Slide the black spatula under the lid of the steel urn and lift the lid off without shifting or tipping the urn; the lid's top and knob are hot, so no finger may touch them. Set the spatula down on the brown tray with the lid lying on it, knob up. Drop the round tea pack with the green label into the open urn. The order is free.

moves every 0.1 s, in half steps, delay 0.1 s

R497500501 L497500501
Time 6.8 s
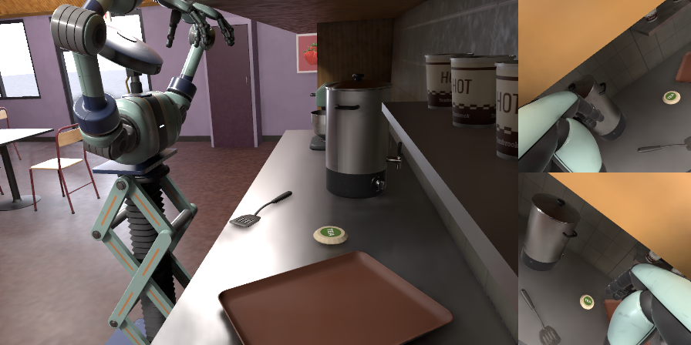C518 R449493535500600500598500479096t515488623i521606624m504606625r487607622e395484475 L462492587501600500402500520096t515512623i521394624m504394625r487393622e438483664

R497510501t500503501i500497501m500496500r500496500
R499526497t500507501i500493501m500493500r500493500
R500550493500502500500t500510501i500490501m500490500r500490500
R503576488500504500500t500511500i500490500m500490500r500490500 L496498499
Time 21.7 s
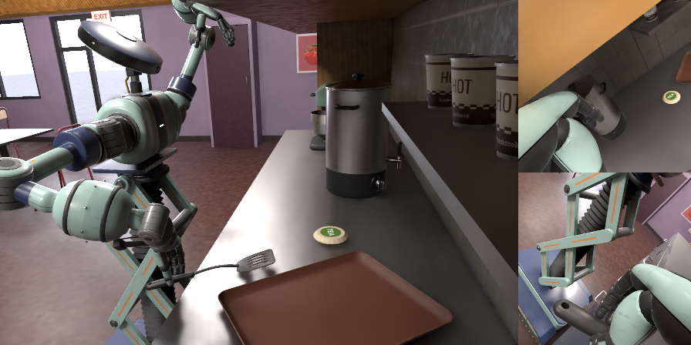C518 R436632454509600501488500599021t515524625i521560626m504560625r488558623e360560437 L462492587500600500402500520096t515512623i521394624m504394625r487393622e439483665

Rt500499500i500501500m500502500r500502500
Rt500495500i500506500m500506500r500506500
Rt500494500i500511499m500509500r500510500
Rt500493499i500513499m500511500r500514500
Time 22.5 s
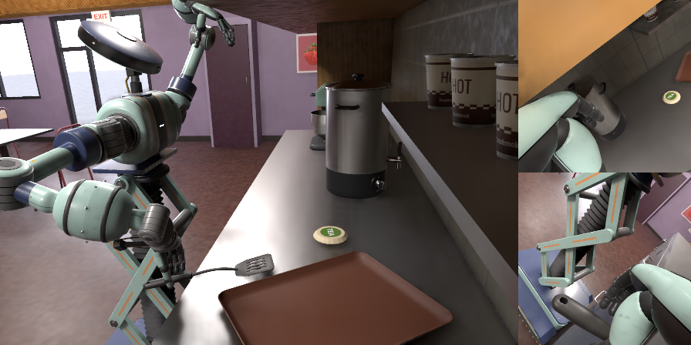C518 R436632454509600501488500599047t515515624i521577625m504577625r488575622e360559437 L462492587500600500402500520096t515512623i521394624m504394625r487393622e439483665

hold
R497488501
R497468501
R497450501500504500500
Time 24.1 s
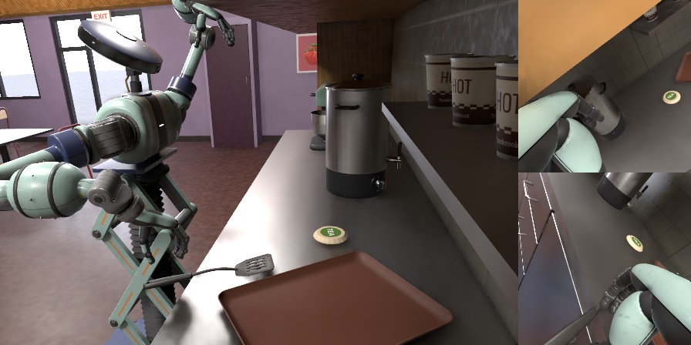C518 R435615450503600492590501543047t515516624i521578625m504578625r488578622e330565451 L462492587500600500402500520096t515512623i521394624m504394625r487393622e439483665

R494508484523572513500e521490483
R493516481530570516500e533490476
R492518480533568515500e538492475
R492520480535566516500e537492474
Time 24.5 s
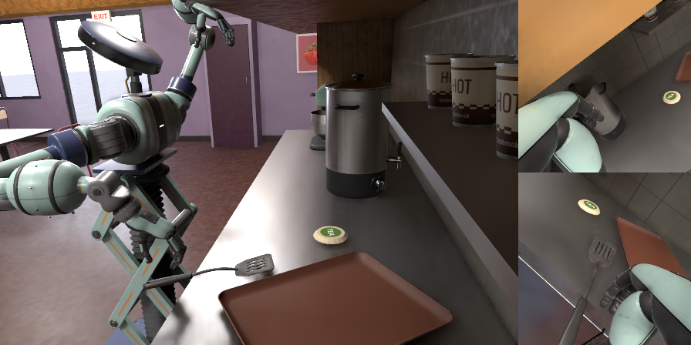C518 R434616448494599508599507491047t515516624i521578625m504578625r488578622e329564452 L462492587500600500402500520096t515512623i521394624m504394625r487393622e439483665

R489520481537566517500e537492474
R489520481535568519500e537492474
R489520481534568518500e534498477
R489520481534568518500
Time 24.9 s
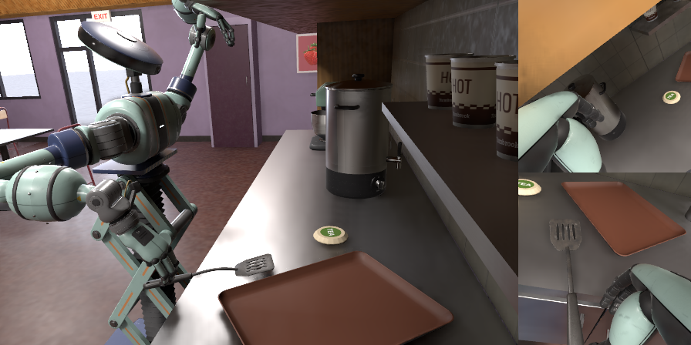C518 R432621444493592538582527449047t515516624i521578625m504578625r488578622e331563450 L462492587500600500402500520096t515512623i521394624m504394625r487393622e439484665

R487522479535568516500
R486524481534568518500
R487522484534566518500e533498479
R487518487530560516500e526502483
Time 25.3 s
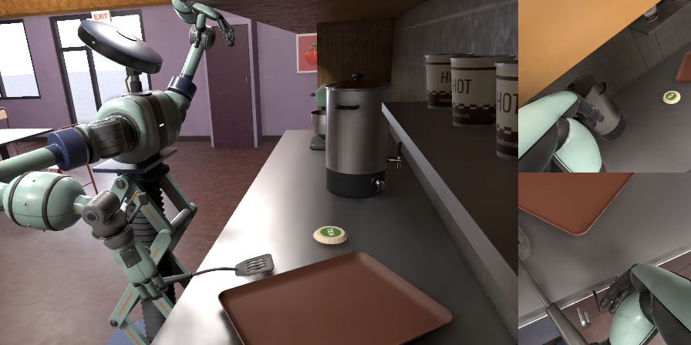C518 R431625441508579561544552427047t515516624i521578625m504578625r488578622e333562449 L462492587500600500402500520096t515512623i521394624m504394625r487393622e439483665

R489514488524548511500
R491508492516532508500
hold
hold
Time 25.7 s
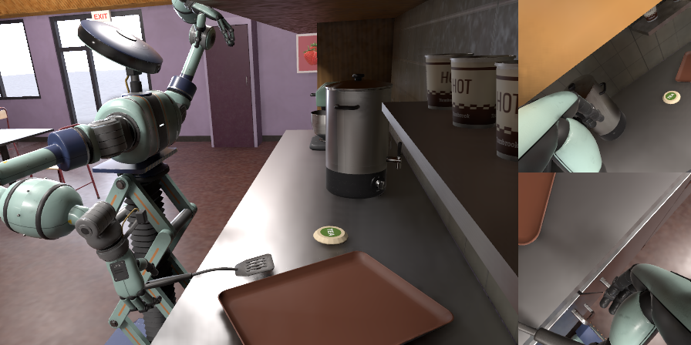C518 R430628439525568569512568428047t515516624i521578625m504578625r488578622e334563448 L462492587500600500402500520096t515512623i521394624m504394625r487393622e439483665

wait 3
R497500501
hold
R497500501
hold
hold
Rt504502501i500504501m500501500
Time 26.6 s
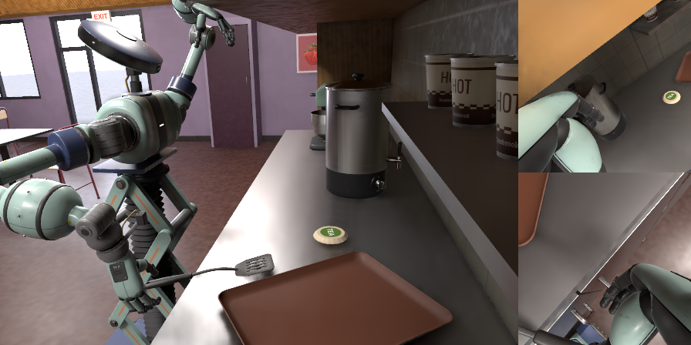C518 R429628439525568569511569428047t515516624i521578625m504578625r488578622e334562448 L462492587500600500402500520096t515512623i521394624m504394625r487393622e439483665

Rt528516499i501517500m500513503r500505500
Rt548538487i502538492m500539500r498524500
Rt547557469i504552478m500559488r497543493
Rt520565457i504542477m501556476r495555478
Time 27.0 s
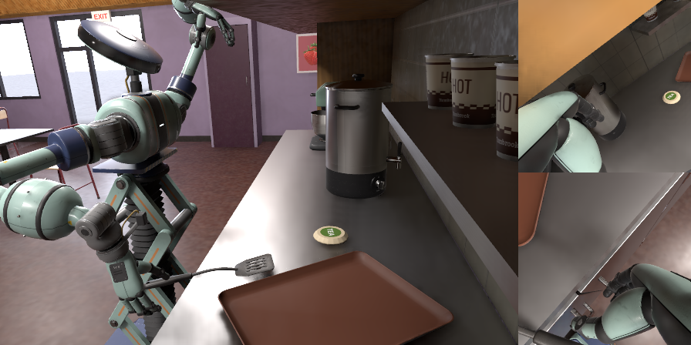C518 R429628439525568569511569428052t556540619i523607621m504606628r487595623e334562448 L462492587500600500402500520096t515512623i521394624m504394625r487393622e439483665

Rt493552462i503523483m501533478r497537480
Rt484529480i501510490m500513488
Rt491509494i500501498
Rt498501500i499484510m500491507r500497502
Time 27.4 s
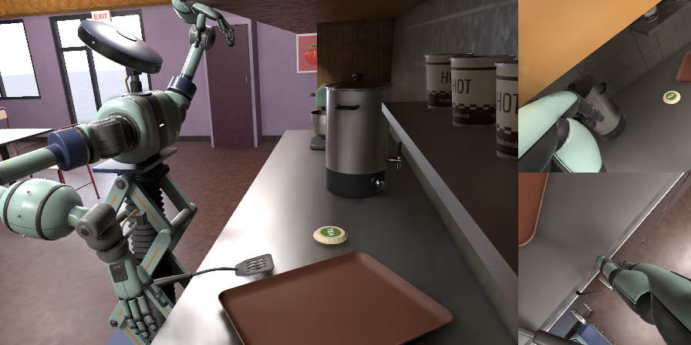C518 R429628439525568569511569428030t560601576i526642599m504651604r483640602e334562448 L462492587500600500402500520096t515512623i521394624m504394625r487393622e439483665

Rt502497502i498459514m500466516r501480511
Rt503496503i497451505m501447510r503457511
Rt504496502i498461495m501452499r503449501
Rt504497501m500471494r502462492
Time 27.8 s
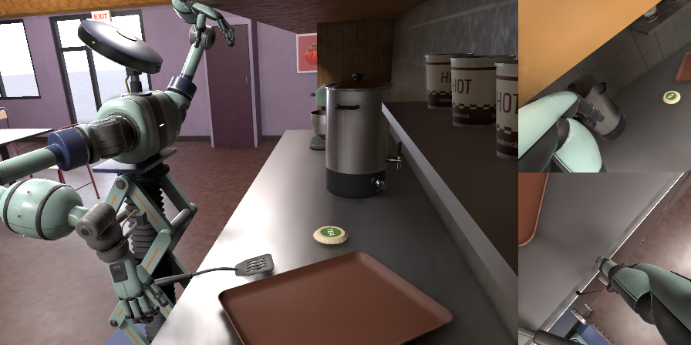C518 R429628439525568569511569428000t562598578i524593611m505605618r485606615e334562448 L462492587500600500402500520096t515512623i521394624m504394625r487393622e439483665

Ri500493496
Rt501499501i500497498m500494497
Rt500499501
R499506509500502500500
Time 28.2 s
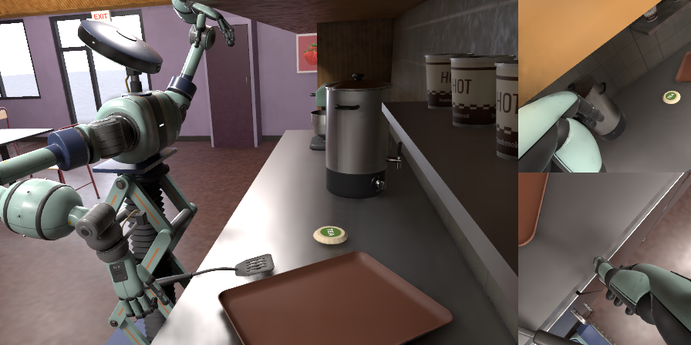C518 R429628439525568569511569428000t565596579i523581605m505585612r486579606e334562448 L462492587500600500402500520096t515512623i521394624m504394625r487393622e439483665

R500516522
R501528537500504500500
R502538547499506502500
R503540553501506503500
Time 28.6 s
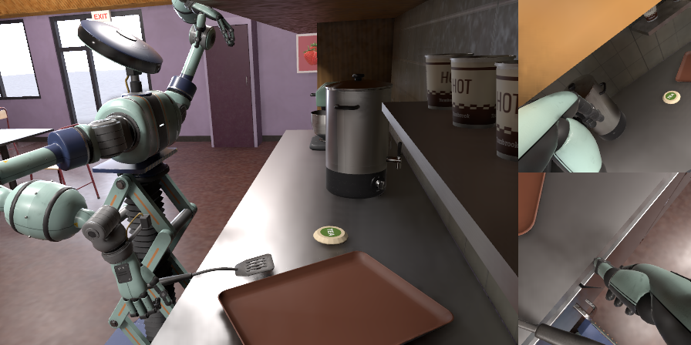C518 R430633444527568568509569428000t564596580i523580605m505585611r486579606e334562448 L462492587500600500402500520096t515512623i521394624m504394625r487393622e439483665

R504534551502506501500e536500479
R506526548500504500500e535506480
R506518545
R506508541
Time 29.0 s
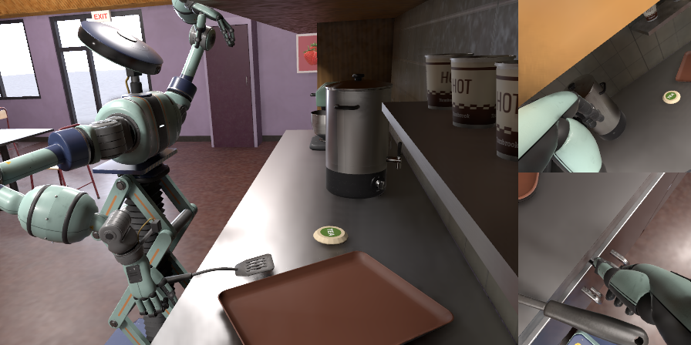C518 R432640455528568567506569428000t564596580i523580605m505585611r486579606e336562447 L462492587500600500402500520096t515512623i521394624m504394625r487393622e439484665

R501504537
R500496532
R500492524
R497492515
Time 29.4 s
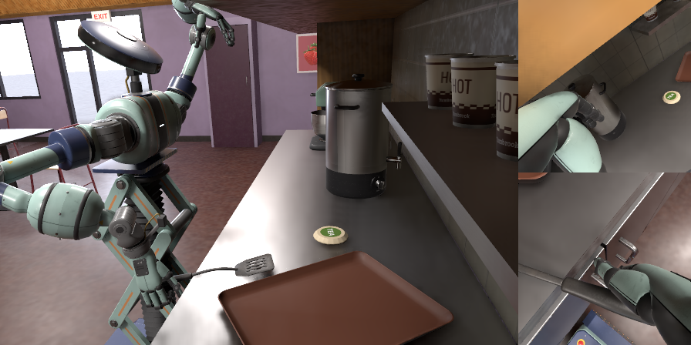C518 R433641462528568567506569428000t564596580i523580605m505585611r486579606e338562446 L462492587500600500402500520096t515512623i521394624m504394625r487393622e439483665

hold
hold
hold
Ri500491495m500489495r501490495
Ri499487493m500485493r501486492
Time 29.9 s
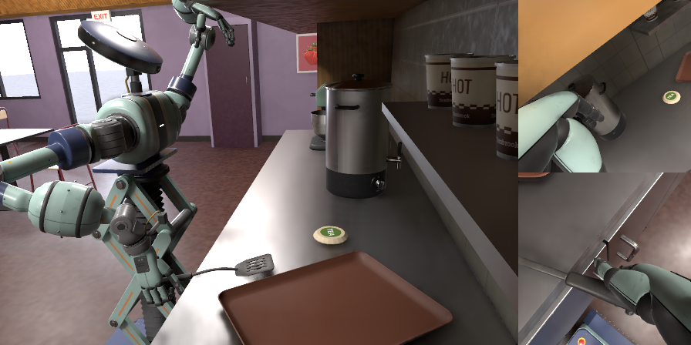C518 R433640464528568567506569428000t564596580i523580605m505585611r486579606e338561446 L462492587500600500402500520096t515512623i521394624m504394625r487393622e439483665

Ri499488492m500486492r501487492
Ri500489491m500488490r501489491
Ri500491491m500490490r500490490
Ri500492490m500491489r500492489
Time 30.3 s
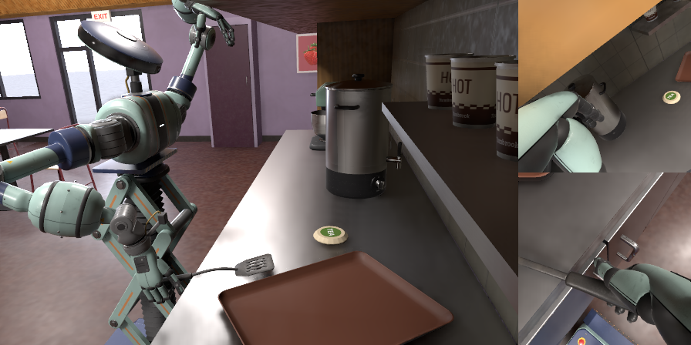C518 R433640464528568567506569428000t564596580i522565595m505567601r488562596e338561446 L462492587500600500402500520096t515512623i521394624m504394625r487393622e439483665

Ri500501502m500493489r500493489
Rm500493489r500494489
Rm500493488r500494489
Rm500497495r500494488
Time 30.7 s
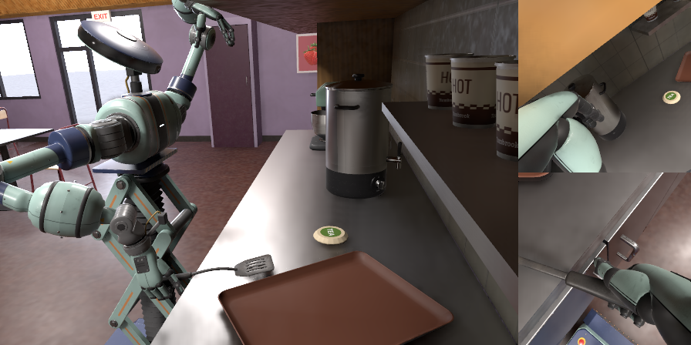C518 R433640464528568567506569428000t564596580i523561592m505556586r488552581e338561446 L462492587500600500402500520096t515512623i521394624m504394625r487393622e439483665

Rm500502504r500495488
Ri500498498m500500499r501500500
Rm500500499r500500499
Ri500497497
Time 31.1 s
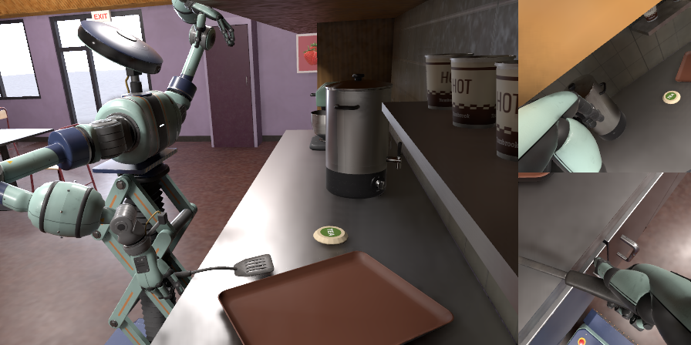C518 R433640464528568567506569428000t565595579i523562593m505554583r488546569e338561446 L462492587500600500402500520096t515512623i521394624m504394625r487393622e439483665

Rt498501500i500497496m500499497r499500498
Ri500496496r500500498
Ri500497496m500499497
Ri500498497m500499496r500500497
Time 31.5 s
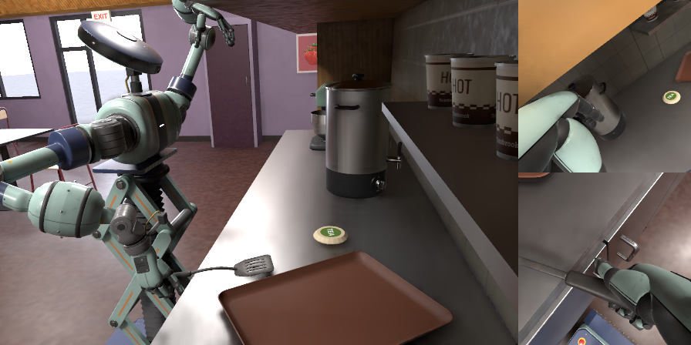C518 R433640464528568567506569428000t564596579i523558588m505552579r488546569e338561446 L462492587500600500402500520096t515512623i521394624m504394625r487393622e439483665

Rt501500500i500498497
Ri500498497m500499496r500500497
Ri500498497r500500497
Ri500498497
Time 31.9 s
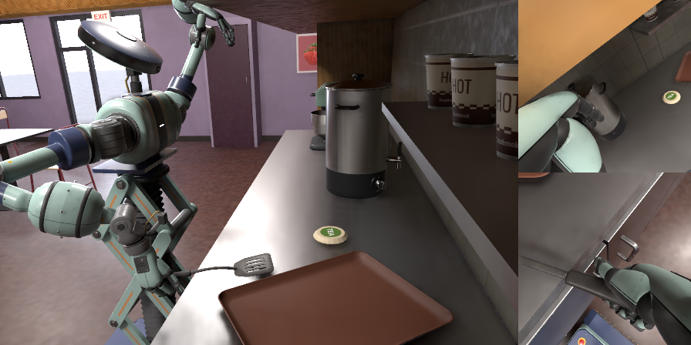C518 R433640464528568567506569428000t565596579i523555584m505551577r488545567e338561446 L462492587500600500402500520096t515512623i521394624m504394625r487393622e439483665

Rm500499497r500500498
Ri500499498r500500498
Ri500499498
Ri500499498r500500498
